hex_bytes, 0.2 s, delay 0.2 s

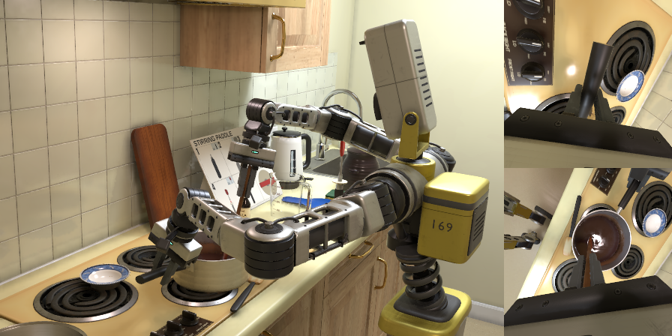R -4 433 1433, -18 97 -17, -96 -21 -20, 9. L -186 581 1246, -37 91 19, -77 -41 48, 23. Base. Camera 673, 1 25 97, 100 -4 0

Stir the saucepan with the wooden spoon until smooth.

7448FA8387A17C17EEFFF800800800800800800D7B800800800
